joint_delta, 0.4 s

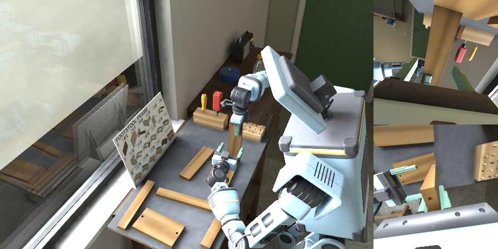R joints 107 35 -80 117 93 -99 80, 397 -123 1051, 0 0 -100, 4 -100 0, 18. L joints 43 23 -46 104 107 -40 112, 406 -69 987, 4 -100 0, 100 4 0, 86. Torso joints 472. Base. Camera 37 1063 2078, 37 -69 -62, -89 -45 -4

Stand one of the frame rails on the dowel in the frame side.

R500499499505498501505482 L528448464470455529529500 B500500500
